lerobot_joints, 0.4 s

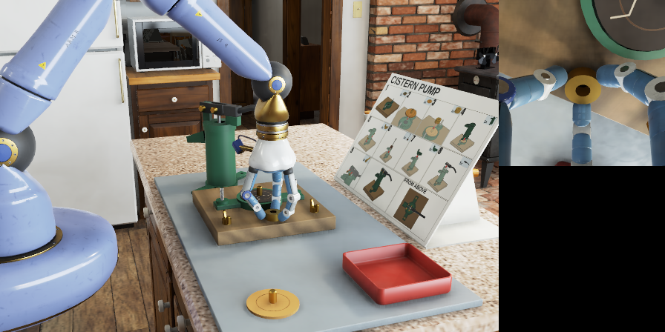R joints -11 32 -12 102 9 47 -4, 528 17 966, 0 0 -100, 100 0 0, 31, tips 0 -23 146, 21 11 146, -20 12 146. Torso joints 588. Base. Camera 193 -940 1377, 28 91 -30, 96 -29 -2
{"j1.pos": -11.4, "j2.pos": 32.5, "j3.pos": -12.0, "j4.pos": 101.8, "j5.pos": 8.5, "j6.pos": 46.5, "j7.pos": -4.4, "grip.pos": 22, "thumb_x.pos": 0.0, "thumb_y.pos": -23.2, "thumb_z.pos": 146.2, "index_x.pos": 20.5, "index_y.pos": 11.3, "index_z.pos": 146.2, "middle_x.pos": -20.2, "middle_y.pos": 11.6, "middle_z.pos": 146.3, "t1.pos": 587.9, "forward.pos": 0.0, "left.pos": 0.0, "turn_left.pos": 0.0}

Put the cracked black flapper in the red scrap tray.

{"j1.pos": -13.1, "j2.pos": 29.1, "j3.pos": -12.4, "j4.pos": 99.9, "j5.pos": 7.4, "j6.pos": 51.7, "j7.pos": -2.1, "grip.pos": 27, "thumb_x.pos": 0.0, "thumb_y.pos": -27.1, "thumb_z.pos": 146.2, "index_x.pos": 23.5, "index_y.pos": 13.2, "index_z.pos": 146.2, "middle_x.pos": -23.2, "middle_y.pos": 13.6, "middle_z.pos": 146.3, "t1.pos": 587.9, "forward.pos": 0.1, "left.pos": 0.0, "turn_left.pos": 0.0}
